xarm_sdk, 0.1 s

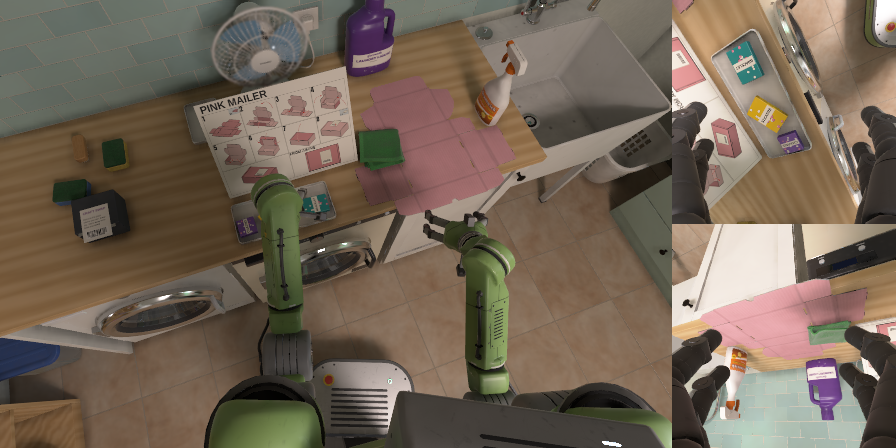R 520 -167 1101, 65 0 -76, 0 100 0, 105, tips 18 -61 147, 18 60 147, -18 60 147, -18 -60 147. L 508 235 1112, 24 -1 -97, -96 15 -24, 126, tips 18 74 147, 18 -74 147, -18 -74 147, -18 74 147. Base. Camera 143 135 2021, 37 -1 -93, 2 -100 2
right.set_servo_cartesian([519.8, -166.7, 1100.7, -179.9, 40.2, 179.8])
right.set_gripper_position(707)
right.move_thumb(18.4, -60.9, 146.9)
right.move_index(18.4, 59.9, 146.6)
right.move_middle(-18.4, 59.9, 146.6)
right.move_ring(-18.4, -59.9, 146.6)
left.set_servo_cartesian([508.3, 235.0, 1112.2, -166.2, 1.6, -98.7])
left.set_gripper_position(850)
left.move_thumb(18.4, 74.0, 146.6)
left.move_index(18.4, -74.0, 146.6)
left.move_middle(-18.4, -74.0, 146.6)
left.move_ring(-18.4, 74.1, 146.6)
base.move(0.0, 0.0, 0.0)

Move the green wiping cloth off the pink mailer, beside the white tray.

right.set_servo_cartesian([520.7, -168.8, 1099.9, -180.3, 40.1, 179.6])
right.set_gripper_position(706)
right.move_thumb(18.4, -60.8, 146.1)
right.move_index(18.4, 60.2, 146.6)
right.move_middle(-18.4, 60.2, 146.6)
right.move_ring(-18.4, -60.2, 146.6)
left.set_servo_cartesian([509.1, 232.5, 1112.1, -166.3, 1.8, -98.7])
left.move_index(18.4, -74.1, 146.5)
left.move_middle(-18.4, -74.1, 146.5)
base.move(8.0, -18.9, 0.8)
